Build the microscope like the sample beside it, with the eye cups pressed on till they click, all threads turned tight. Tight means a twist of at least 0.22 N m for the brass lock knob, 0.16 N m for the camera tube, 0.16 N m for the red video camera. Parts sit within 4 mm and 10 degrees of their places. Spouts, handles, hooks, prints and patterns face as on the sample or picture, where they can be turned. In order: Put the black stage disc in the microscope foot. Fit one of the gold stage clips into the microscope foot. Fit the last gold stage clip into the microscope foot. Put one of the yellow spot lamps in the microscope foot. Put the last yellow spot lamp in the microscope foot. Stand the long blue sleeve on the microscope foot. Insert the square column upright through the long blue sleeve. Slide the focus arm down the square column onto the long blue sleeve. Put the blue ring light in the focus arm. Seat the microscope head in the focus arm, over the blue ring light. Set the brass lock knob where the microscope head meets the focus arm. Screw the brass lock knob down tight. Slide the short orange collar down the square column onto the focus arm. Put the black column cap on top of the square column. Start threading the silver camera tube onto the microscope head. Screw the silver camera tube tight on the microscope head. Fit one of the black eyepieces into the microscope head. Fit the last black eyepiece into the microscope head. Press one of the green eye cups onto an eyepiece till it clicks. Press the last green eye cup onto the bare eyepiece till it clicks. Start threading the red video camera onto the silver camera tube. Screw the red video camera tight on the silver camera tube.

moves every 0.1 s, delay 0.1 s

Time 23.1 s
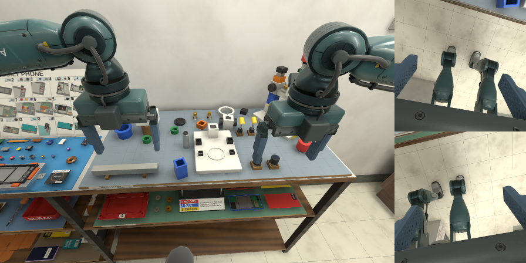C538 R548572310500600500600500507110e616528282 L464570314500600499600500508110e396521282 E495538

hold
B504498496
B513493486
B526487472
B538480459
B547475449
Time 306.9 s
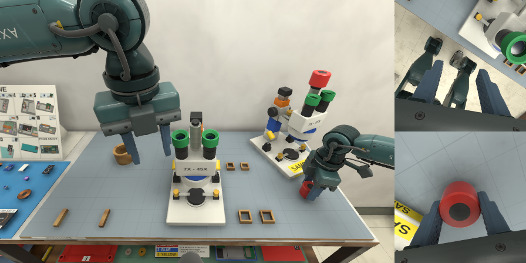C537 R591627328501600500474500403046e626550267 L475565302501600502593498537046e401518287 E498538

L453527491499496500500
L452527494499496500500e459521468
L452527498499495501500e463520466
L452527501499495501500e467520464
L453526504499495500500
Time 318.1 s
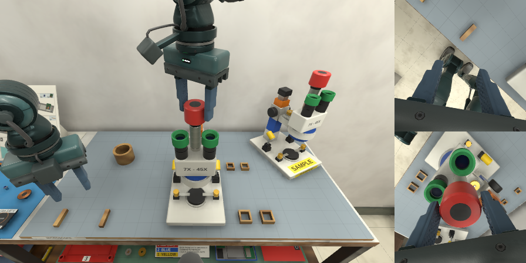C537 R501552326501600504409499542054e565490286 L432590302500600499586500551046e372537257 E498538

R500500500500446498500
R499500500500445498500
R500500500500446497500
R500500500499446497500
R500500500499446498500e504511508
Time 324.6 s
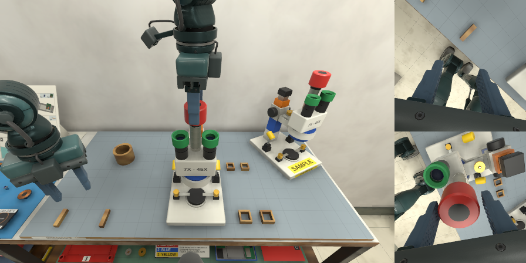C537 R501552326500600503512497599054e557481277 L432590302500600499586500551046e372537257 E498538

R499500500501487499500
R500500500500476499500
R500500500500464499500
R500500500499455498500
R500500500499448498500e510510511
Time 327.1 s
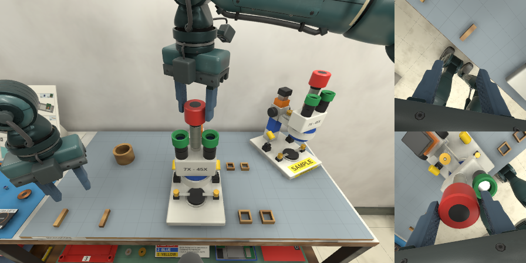C537 R501552326500600504594501466054e570511300 L432589302500600499586500551046e372537257 E498538

R500500500500449498500e499507504
R500501500500454498500
R500500500500470498500
R500500500500488499500
R500500500500498500500
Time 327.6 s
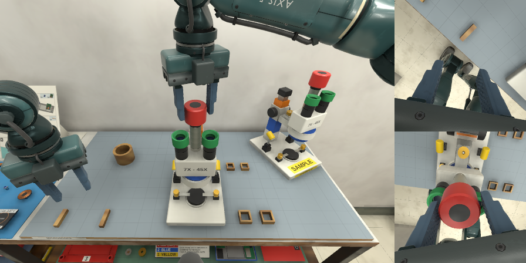C537 R501552326501600504592498539054e570514302 L432590302500600499586500551046e372537257 E498538

R500500500500500500485
hold
hold
R500500500
R500500500500501500500
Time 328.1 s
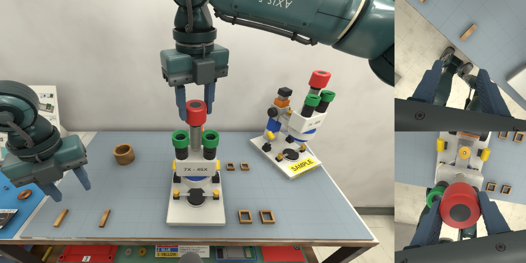C537 R501552326501600504592498540046e570514302 L432590302500600499586500551046e372537257 E498538

R500500500500510500500
R500500500500521501500
R500500500500535502500
R500500500500546502500e501490495
R500500500500553502500
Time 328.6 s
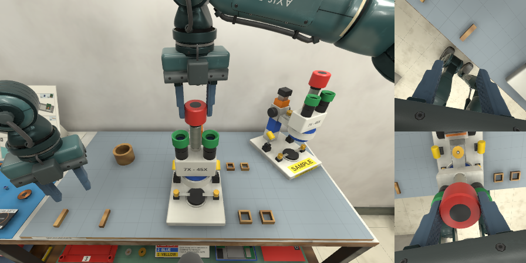C537 R501552326501600504600500493046e570511301 L432590302500600499586500551046e372537257 E498538

R500500500501555502500
R500500500501555502500
R500500501501556502500
R500500501501556502500e500487493
R501500501501556502500
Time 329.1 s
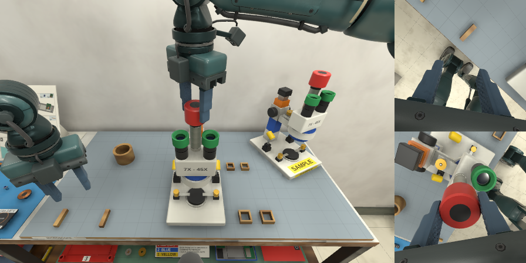C537 R501552326501600503547502412046e569506298 L432590302500600499586500551046e372537257 E498538

R501500501501555502500
R501500501501555502500
R500500500502556502500e498486491
R500500500502556502500
R500500501501555502500
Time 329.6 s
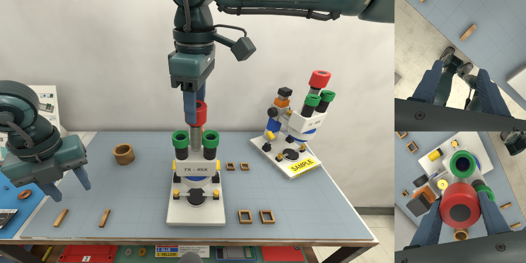C537 R501552326500600503450503414046e569500294 L432590302500600499586500551046e372537257 E498538

R501500501501555502500e496485490
R501500501502555501500
R500500500502556501500
R501500501501556501500
R501500501501555501500
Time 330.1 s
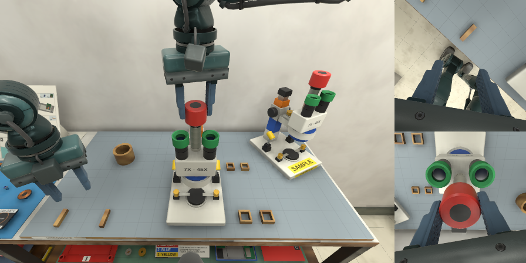C537 R501552326500600503400500497046e567493289 L432590302500600499586500551046e372537257 E498538

R501500500501556501500e491484486
R501500500501555501500
R500500501501555501500
R500500501501555501500
R501500501501555502500
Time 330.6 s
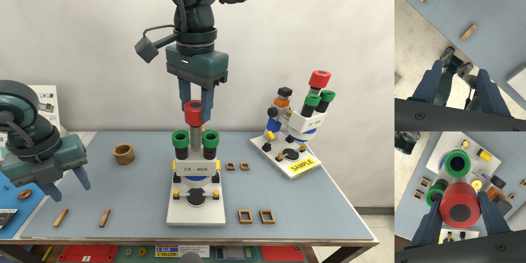C537 R501552326500600503445497583046e562486283 L432590302500600499586500551046e372537257 E498538

R501500501501554502500e486486484
R500500501501546501500
R500500501501534501500
R500500501501520500500
R500500501501508500500
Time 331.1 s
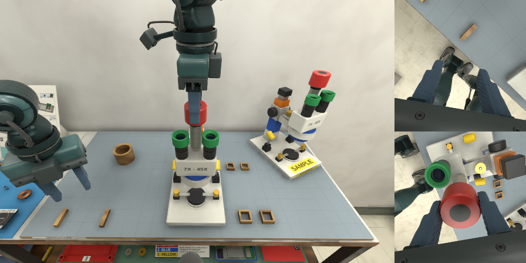C537 R501552326500600503514497599046e556482277 L432590302500600499586500551046e372537257 E498538

hold
hold
R501500501501500500510
R501500501501500500507
hold
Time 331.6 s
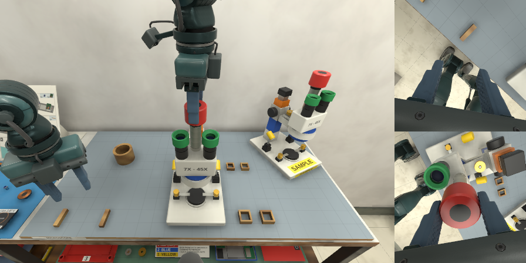C537 R501552326500600503515497599054e557481277 L432590302500600499586500551046e372537257 E498538

hold
R499500500501497499500
R499500500500491499500
R500500500500482499500
R500500500500470499500
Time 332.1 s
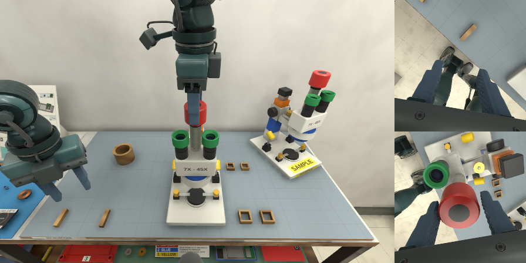C537 R501552326501600504502496600053e557482278 L432590302500600499586500551046e372537257 E498538

R500500499500459498500
R500500499499451498500
R500500500499447498500
R500500500500445498500
R500500500500445498500
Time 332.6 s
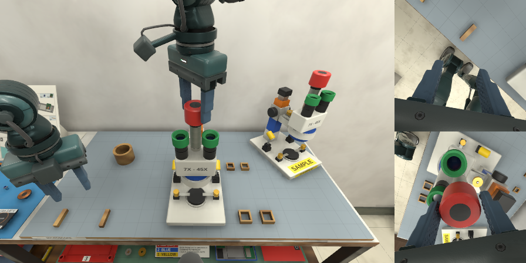C537 R501552326500600504424498565053e564488285 L432590302500600499586500551046e372537257 E498538

R500500500500444497500e507512511
R500500500500444497500
R500500500499445497500
R500500500499445498500
R499501500500445498500e505512509
